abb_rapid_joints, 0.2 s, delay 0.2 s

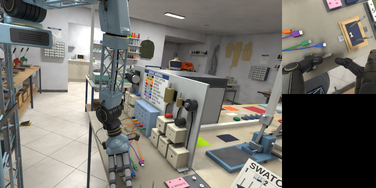R joints 54 80 7 107 4 -27 56, 473 -417 57, 27 -22 -94, -41 -91 9, 32, tips 0 -29 158, 30 123 158, 0 27 160, -30 125 157. Torso joints 950. Base. Camera 230 -982 565, 43 87 -24, 90 -41 11
MoveAbsJ [53.6,79.8,7.0,106.9,3.9,-26.7,56.2], vmax, fine, tool0;
g_MoveTo 32.2;
Set_thumb [0.0,-28.8,158.1];
Set_index [30.3,123.2,158.4];
Set_middle [0.0,26.7,159.6];
Set_ring [-30.3,125.0,156.8];
Set_torso [949.7];
Set_base [0.0,0.0,0.0];

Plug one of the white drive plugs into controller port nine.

MoveAbsJ [53.3,81.6,6.9,104.9,4.3,-26.4,56.3], vmax, fine, tool0;
g_MoveTo 32.3;
Set_thumb [0.0,-28.7,158.2];
Set_index [30.3,124.9,156.8];
Set_middle [0.0,26.7,159.7];
Set_ring [-30.3,125.0,156.9];
Set_base [0.1,0.0,0.0];
